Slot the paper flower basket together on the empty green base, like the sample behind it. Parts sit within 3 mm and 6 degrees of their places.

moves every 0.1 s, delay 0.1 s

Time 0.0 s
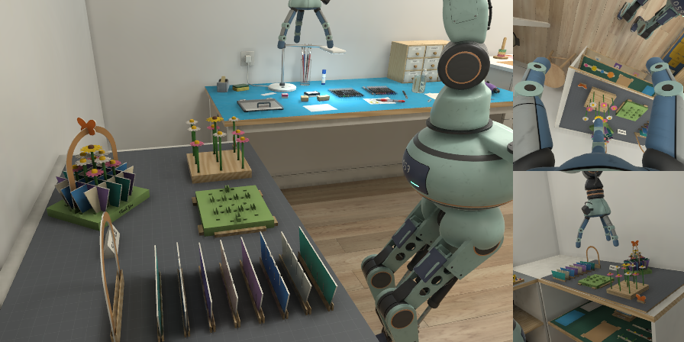C525 R536540560500600499511499401142t500418647i571541647m429541647e611457523

hold
B501501500
B504505501
B507510503
B511514505
B514519506
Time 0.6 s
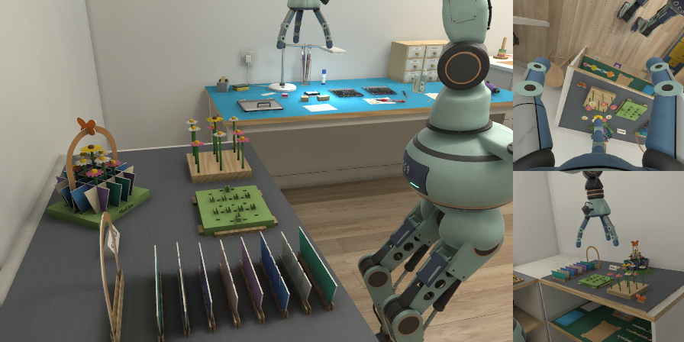C525 R534540557500600499511499401142t500418647i571541647m429541647e610457520

B517523507
B520527508
B522529509
B524532510
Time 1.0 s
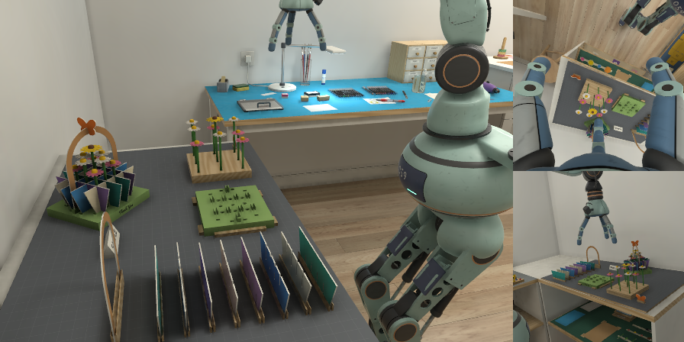C525 R527540545500600499513499401142t500418647i571541647m429541647e604457510

B526534510
B527536511
B527537511
B527537511
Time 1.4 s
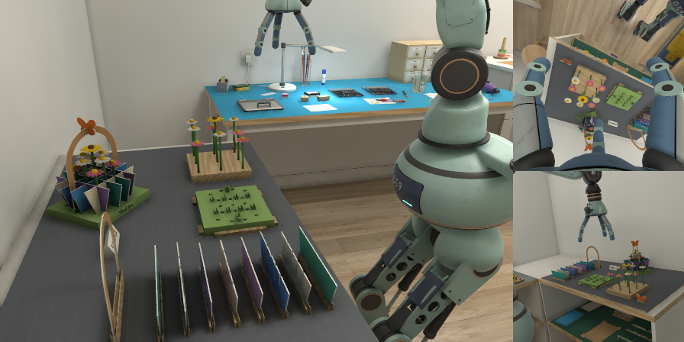C525 R517540525500600499517499401142t500418647i571541647m429541647e595457492

B527537511
B527536511
B526534511
B523531510
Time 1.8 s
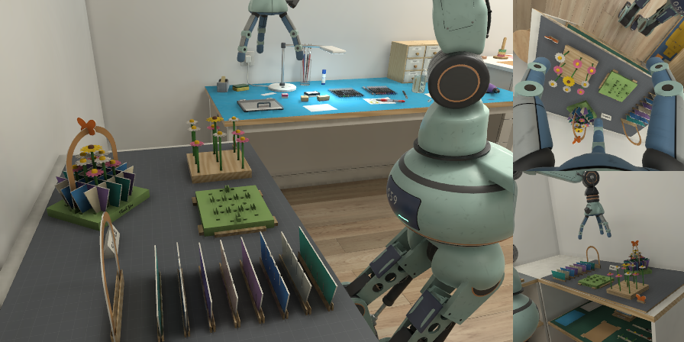C525 R507540503500600499520499402142t500418647i571541647m429541647e586457474

B521528509
B519525507
B516521506
B513518505
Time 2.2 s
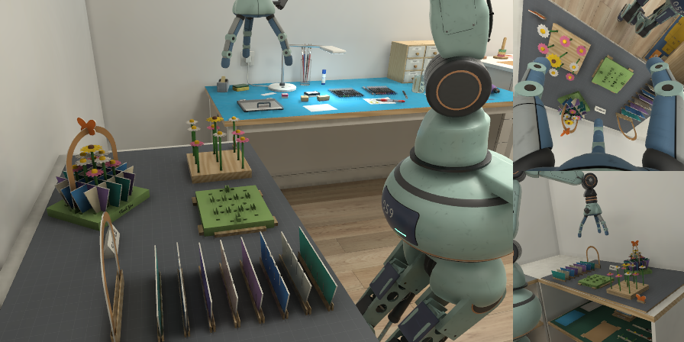C525 R499540486500600500523500403142t500418647i571541647m429541647e579457459

B510513504
B506508503
B503504501
hold
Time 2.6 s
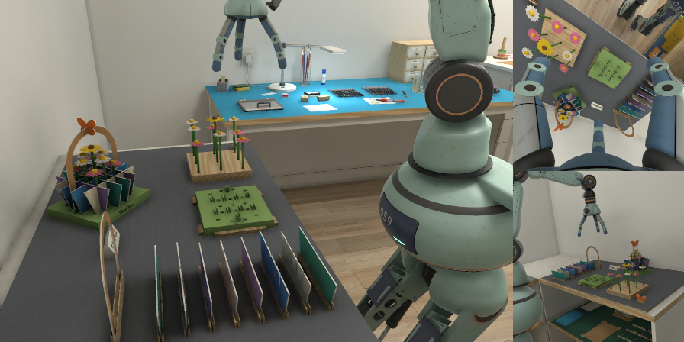C525 R496540477500600500524500403142t500418647i571541647m429541647e576457451

hold
hold
hold
R500501491500502500500t500503500i497498500m503498500
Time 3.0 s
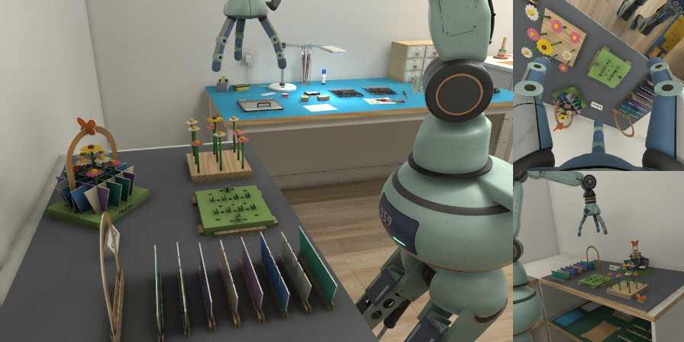C525 R496540478500600499524499403142t500418647i571541647m429541647e576457451

R499504480500505500500t500512500i490494500m510494500
R499510470500511500500i490494500m510494500
R498515464500515500500t500510499i491495499m509495499
R498518462500517500500t500507499i491495499m509495499
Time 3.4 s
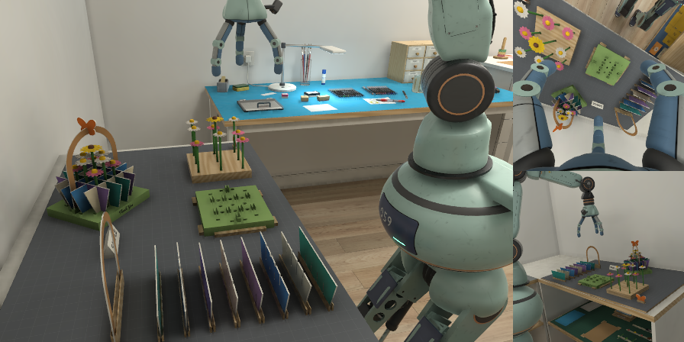C525 R496542470500600500515500401127t500428647i562536647m438536647e577457450

R498520462499518501500t500506500i490495500m510495500
R498520462499518501500t500505500i489494500m511494500
R499521462499519500500t500506500i489494500m511494500
R499521463499518500500t500507500i490494500m510494500
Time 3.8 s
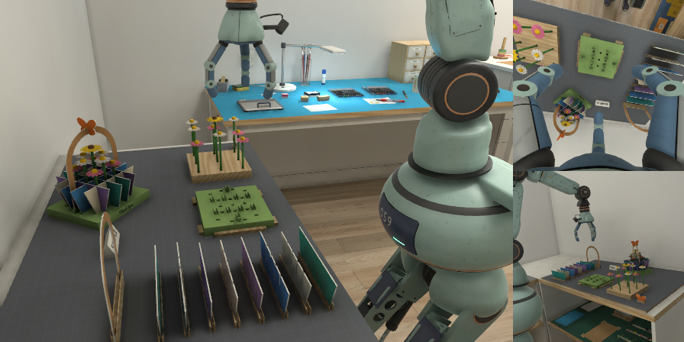C525 R494551453500600500488500401105t500436646i551530647m449530647e575457448

R498522462499518500500t500508500i490494500m510494500
R498522462499519500500t500509500i490494500m510494500
R498522463499519500500t500509500i490494500m510494500
R499521463500518501500t500509500i490494500m510494500
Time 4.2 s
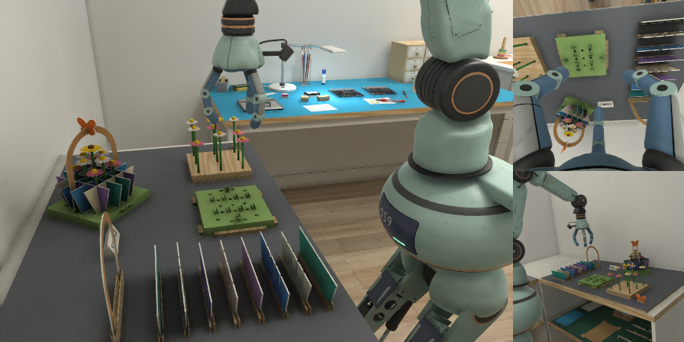C525 R493561436500600500461500408080t500446646i539523647m461523647e570459445

R499522463500518501500t500512500i490494500m510494500
R499522463499518500500t500512500i490494500m510494500
R498523463499518500500t500512500i490494500m510494500
R498523464499518500500t500512500i489494500m511494500
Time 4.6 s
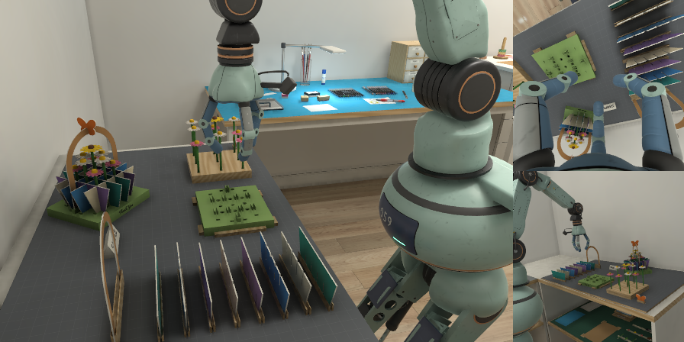C525 R492570420500600501437501422053t500459646i527516647m473516647e563462440

R498523463499519500500t500512500i490494500m510494500
R499523463499519500500t500512500i495497500m505497500
R499523464499518501500t500512500i496498500m504498500
R499523465499518501500t500503499i494497498m506497498
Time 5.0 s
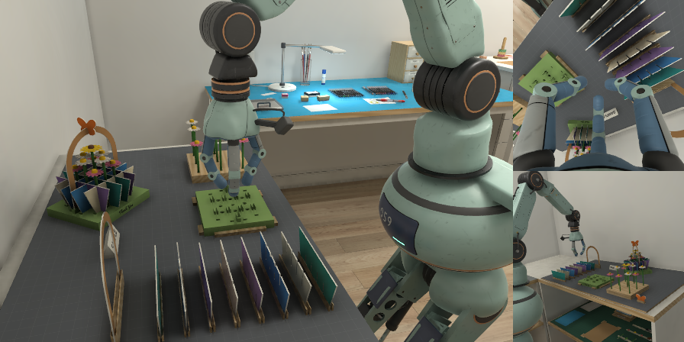C525 R491581404500600501418501443027t500474647i516509647m484509647e555467432

R499524465499518500500t500512494i481489489m519489489
R498525466499517500500t500504498i494497497m506497497
R498523469499514500500t500514495i487492492m513492492
R500518477499509500500t500497504i508506505m492506505
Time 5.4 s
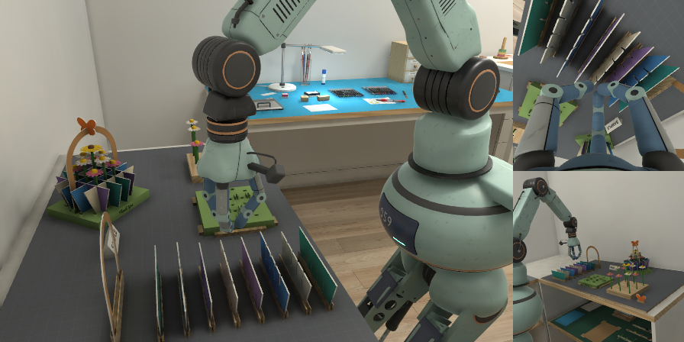C525 R490592388500600500405500467003t500485643i506503642m494503642e548474423

R500513486500505500500t500499501i500501500m500501500
R500507494t500495503i508506504m492506504
hold
Rt500498502
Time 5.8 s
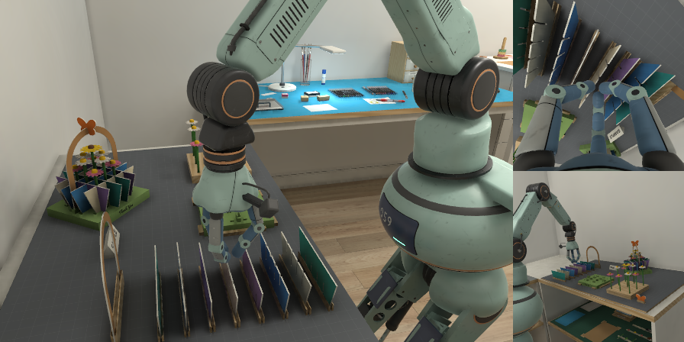C525 R490598381501600501403501477008t500485645i509505644m491505644e545479418

hold
hold
hold
hold
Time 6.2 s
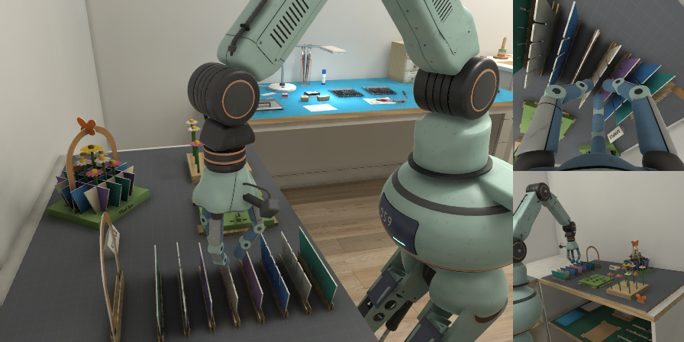C525 R490598381500600500403500476017t500483647i514508646m486508646e545479418

R499506503
R498512506
R499515505
R500516503
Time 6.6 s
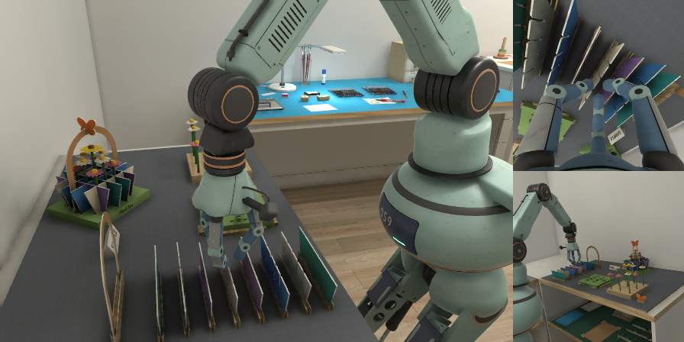C525 R490600383500600500403501476017t500483647i514508646m486508646e544480418

R500515501
R500512500500501501500
R500506500
R500502500
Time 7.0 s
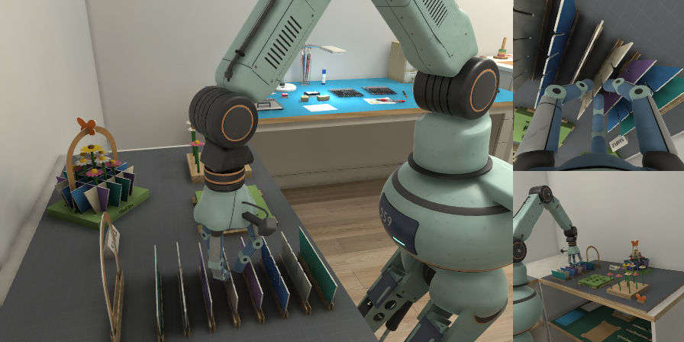C525 R490606383500600500403500477017t500483647i514508646m486508646e542482417

hold
hold
Rt500506500i496498500m504498500
hold
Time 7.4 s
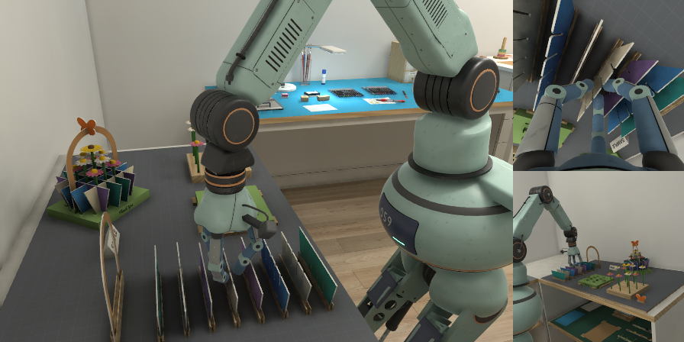C525 R490607383500600500403500477017t500483647i514508646m486508646e541483416

Rt500506500i496498500m504498500
Rt500506500i496498500m504498500
Rt500506500i496498500m504498500
Rt500501500i496497500m504497500
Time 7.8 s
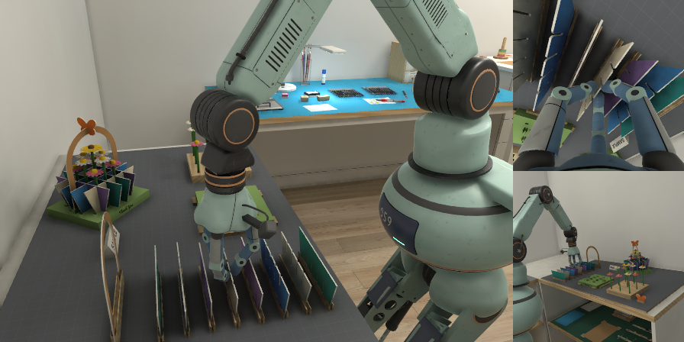C525 R490607383500600500403500477007t500490647i510506647m490506647e541483416

Ri500499500m505496500
Rt500499499m505496499
Rt500512495i490494494m509494494
Rt500519490i480488487m518489486
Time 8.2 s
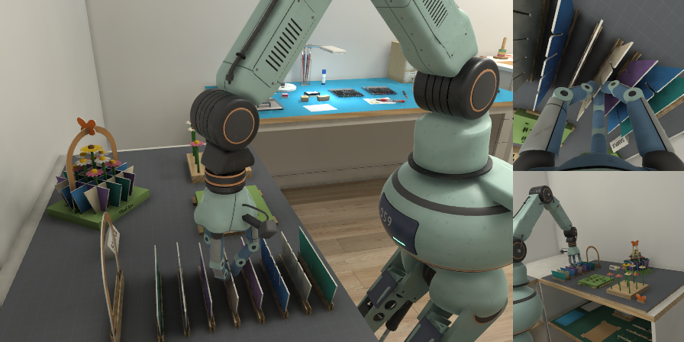C525 R490607383500600500403500477004t500489648i509506647m493505648e541483417

R500499500t500525485i474484479m524485478
R500491501m524484479
R499484505t500522486i477485481
R496483518i476485480m522485480
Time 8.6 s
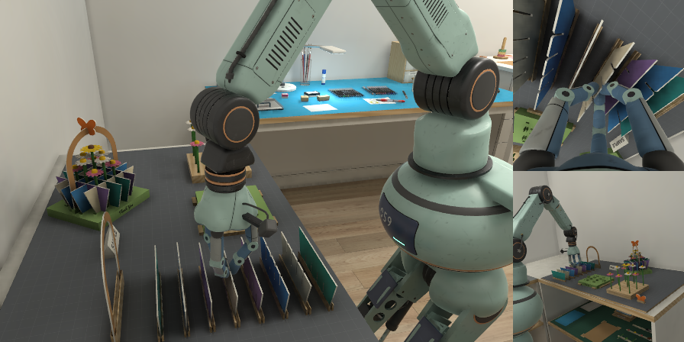C525 R490605383500600500403500477000t500493647i506505646m495505646e542482417

R494486531
R492487542
R490489548
R489491551
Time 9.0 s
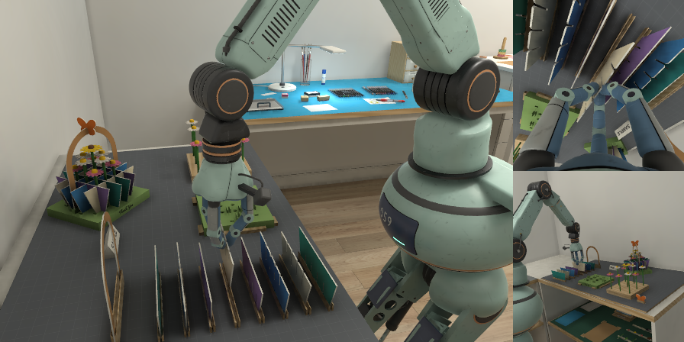C525 R487599396500600500403500477000t500493647i505505646m495505646e544477424

R489493552
R490494552
R490494552
R490495552
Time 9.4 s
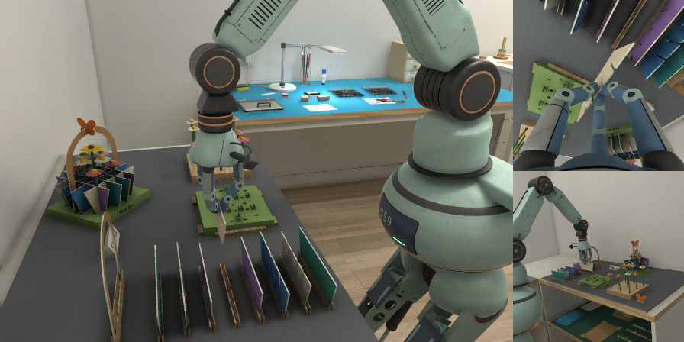C525 R483595419500600500403499477000t500493647i505505645m495505646e545473435

R489497552
R490499547
R492501540
R494504529
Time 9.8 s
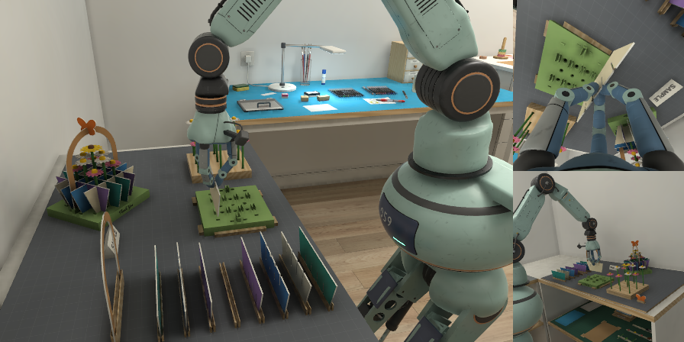C525 R479594441500600499403499477000t500493647i505505645m495505646e544473444

R497505518
R499504508
hold
R500500500
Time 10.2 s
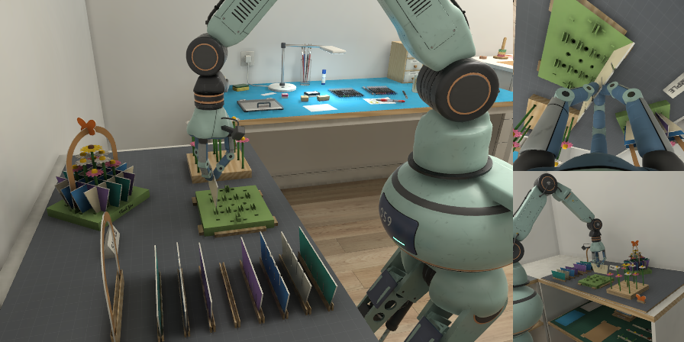C525 R478595450500600500403500477000t500493647i505505645m495505646e542474447

hold
hold
hold
hold
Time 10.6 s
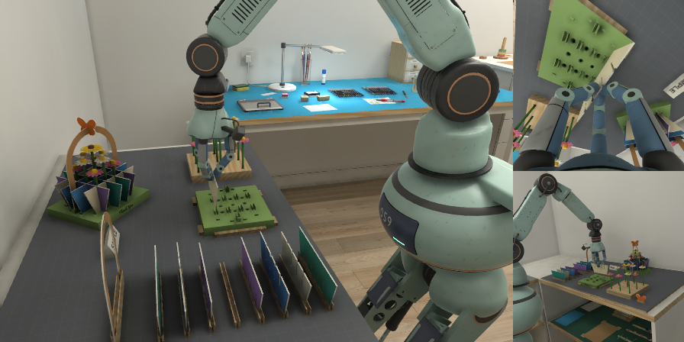C525 R478595450499600500403500477000t500493647i505505645m495505646e542474447

R500503500500500499500
R500506499500500498500
R500508499500500498500
R501508500500500498500
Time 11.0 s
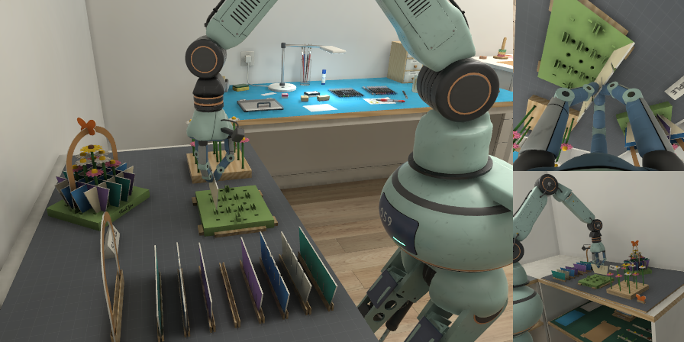C525 R478597450501600500403501477000t500493647i505505645m495505646e541475447

R501508500
R500507500
R500507500
R500507500
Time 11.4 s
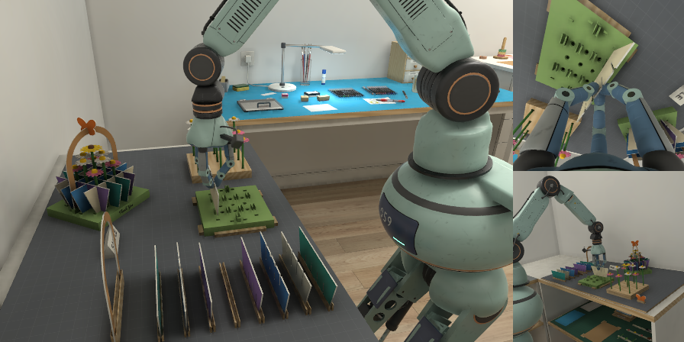C525 R478600450503600500403503477000t500493647i505505645m495505646e539477447

R500505500i477485481m523485481
hold
hold
Rt500517490i482488486m518488486
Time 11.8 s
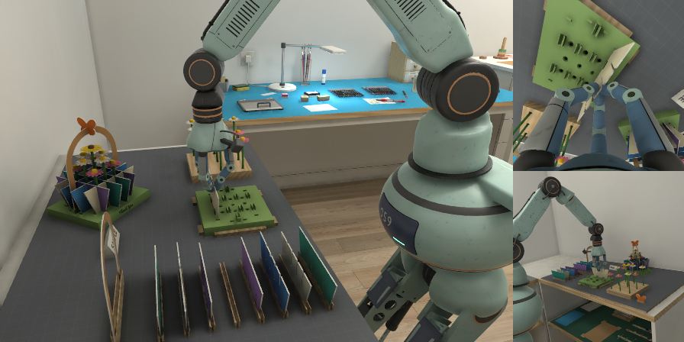C525 R478602450503600500403503477000t500493647i505505646m495505646e538478447

Rt500506497i493496496m506496496
Rt500499500i501500500m499500500
Rt500497500i503501500m498501500
Rt500495500i504502500m496502500
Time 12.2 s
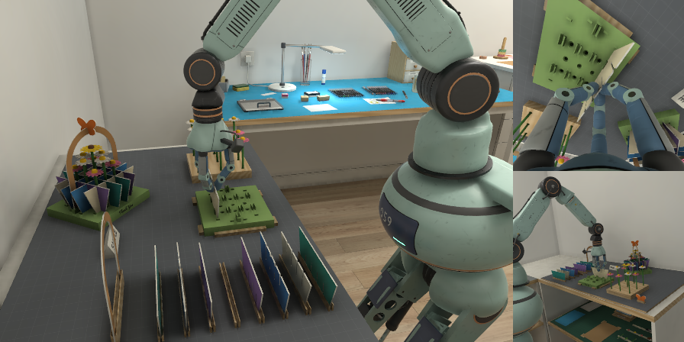C525 R478602450503600500403503477001t500492647i506506646m494506646e538478447

Rt500491499i506502500m493503500
Ri506502500m493502500
Rt500496500i505501501
R500498500
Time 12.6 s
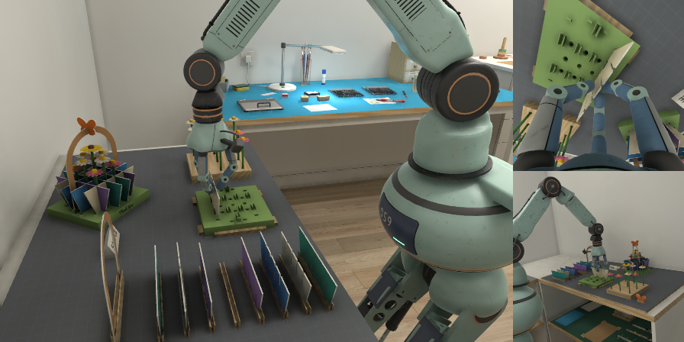C525 R478602450503600500403503477014t500483646i512508646m488508646e538478447

R500490500
R500482498
R500476491
R499474481
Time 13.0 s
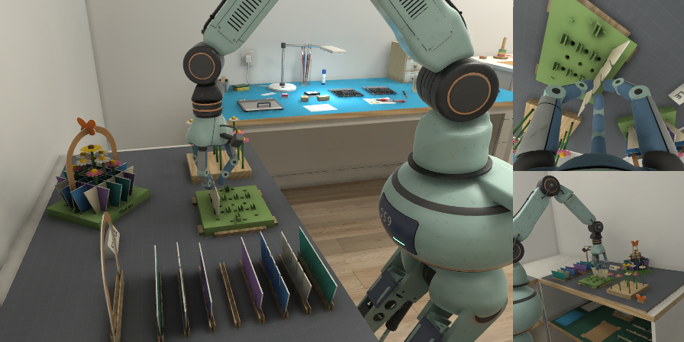C525 R478598449503600500403502477018t500483647i514508647m486509646e540476447

R497479467
R496487456
R496495450500500501500
R496500449
